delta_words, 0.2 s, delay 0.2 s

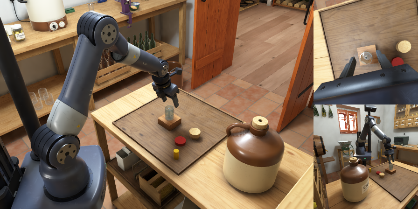R 34 718 1016, 23 94 26, 74 0 -67, 60. Base. Camera 855, -2 58 81, 100 4 0

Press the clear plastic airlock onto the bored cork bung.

R left 2 down 8 away 2 tipaway 0 B500500500
